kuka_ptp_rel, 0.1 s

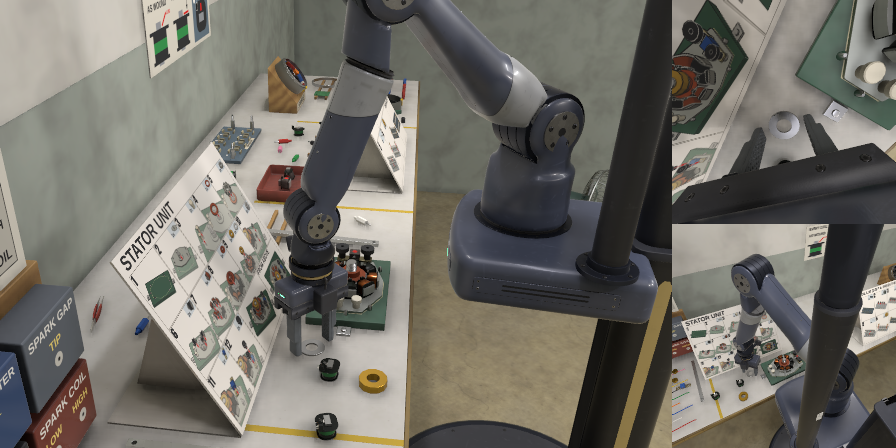R joints -36 57 101 1 22 -107, 374 231 818, 0 0 -100, -62 -79 0, 54. Torso joints 587. Base. Camera 148 1086 1483, 19 -87 -46, -97 -22 2

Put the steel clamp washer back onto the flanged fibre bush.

PTP_REL {A1 0.03, A2 0.41, A3 -0.10, A4 0.01, A5 -0.31, A6 -0.04}
